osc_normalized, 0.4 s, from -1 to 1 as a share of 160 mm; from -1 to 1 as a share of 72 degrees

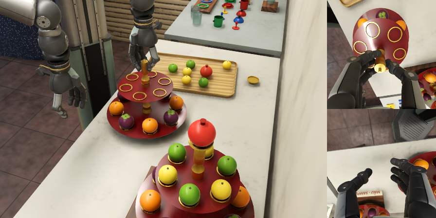R 419 -285 984, -1 0 -100, -54 84 1, 44, tips 0 -31 145, 23 29 146, 0 30 146, -23 29 146. L 426 -3 1047, 0 0 -100, 96 28 0, 20, tips 0 16 144, 23 -9 145, 0 -21 147, -23 -11 145. Base. Camera 1198 -473 1585, -63 45 -63, 58 82 0

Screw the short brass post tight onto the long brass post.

[0.000, 0.000, 0.000, 0.000, 0.000, 0.000, 0.30, 0.000, 0.000, 0.000, 0.000, 0.000, 0.000, 0.000, 0.000, 0.000, 0.000, 0.000, 0.000, -0.006, -0.014, -0.001, 0.004, -0.004, -0.662, 0.93, 0.000, -0.014, -0.006, 0.000, 0.000, 0.000, 0.000, 0.000, 0.000, 0.000, 0.000, 0.000, 0.000, 0.000, 0.000]
